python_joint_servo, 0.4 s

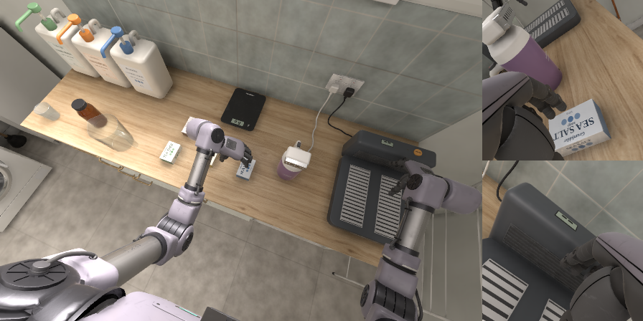R joints 22 23 85 23 -71 -2, 592 -425 140, 0 0 -100, 100 0 0, 96, tips 15 -12 123, 26 105 124, 5 106 125, -16 106 122, -40 102 103. L joints 13 -4 99 33 -101 -68, 464 145 83, 0 -1 -100, -21 98 -1, 88, tips 15 5 124, 25 -98 126, 5 -98 125, -15 -99 122, -38 -96 106. Torso joints 710. Base. Camera 212 20 817, 34 13 -93, 36 -93 0
right.servo_j([0.384, 0.395, 1.488, 0.404, -1.233, -0.034])
right.gripper.move(0.096)
right.move_thumb(0.015, -0.012, 0.123)
right.move_index(0.026, 0.105, 0.124)
right.move_middle(0.005, 0.106, 0.125)
right.move_ring(-0.016, 0.106, 0.122)
right.move_little(-0.040, 0.102, 0.103)
left.servo_j([0.222, -0.065, 1.734, 0.583, -1.758, -1.184])
left.gripper.move(0.088)
left.move_thumb(0.015, 0.005, 0.124)
left.move_index(0.025, -0.098, 0.126)
left.move_middle(0.005, -0.098, 0.125)
left.move_ring(-0.015, -0.099, 0.122)
left.move_little(-0.038, -0.096, 0.106)
torso.move(0.710)
base.move(0.000, 0.000, 0.000)

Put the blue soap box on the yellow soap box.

right.servo_j([0.381, 0.395, 1.491, 0.404, -1.234, -0.032])
left.servo_j([0.219, -0.062, 1.738, 0.587, -1.757, -1.181])
left.move_index(0.025, -0.098, 0.125)
left.move_middle(0.005, -0.099, 0.125)
left.move_ring(-0.016, -0.098, 0.122)
base.move(-0.002, 0.006, -0.021)
